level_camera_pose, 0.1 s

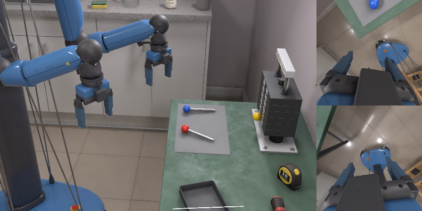R -196 706 1078, 0 100 0, -72 0 -69, 94. L 5 761 1451, 0 100 0, -72 0 -70, 94. Base. Camera 1716, 0 52 85, 100 0 0
R451677520500600500428500431094 L501690613500600500428500430094 B500500500

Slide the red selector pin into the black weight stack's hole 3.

B506503500
